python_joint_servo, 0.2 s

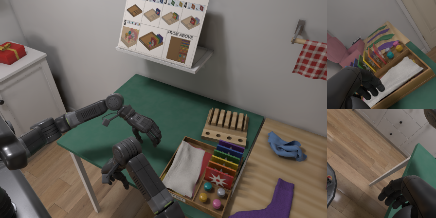R joints 63 7 -63 106 73 -94 -20, 327 78 117, 6 -20 -98, -30 93 -21, 59, tips 15 9 124, 21 84 125, 4 84 125, -13 85 122, -27 87 109. L joints 55 40 -42 87 95 -67 -45, 536 146 121, 8 -26 -96, -29 92 -28, 60, tips 14 -9 124, 21 -84 125, 4 -84 125, -12 -85 122, -28 -87 109. Torso joints 262. Base. Camera 101 -430 956, 50 55 -67, 72 -70 -3
right.servo_j([1.105, 0.129, -1.106, 1.847, 1.277, -1.636, -0.353])
right.gripper.move(0.059)
right.move_thumb(0.015, 0.009, 0.124)
right.move_index(0.021, 0.084, 0.125)
right.move_middle(0.004, 0.084, 0.125)
right.move_ring(-0.013, 0.085, 0.122)
right.move_little(-0.027, 0.087, 0.109)
left.servo_j([0.952, 0.707, -0.732, 1.519, 1.661, -1.163, -0.789])
left.gripper.move(0.060)
left.move_thumb(0.014, -0.009, 0.124)
left.move_index(0.021, -0.084, 0.125)
left.move_middle(0.004, -0.084, 0.125)
left.move_ring(-0.012, -0.085, 0.122)
left.move_little(-0.028, -0.087, 0.109)
torso.move(0.262)
base.move(0.000, 0.000, 0.000)

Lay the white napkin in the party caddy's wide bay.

right.servo_j([1.106, 0.126, -1.108, 1.852, 1.275, -1.638, -0.345])
right.gripper.move(0.060)
left.servo_j([0.948, 0.714, -0.729, 1.531, 1.663, -1.162, -0.786])
left.move_thumb(0.015, -0.009, 0.124)
left.move_middle(0.004, -0.084, 0.126)
base.move(0.001, 0.000, 0.000)
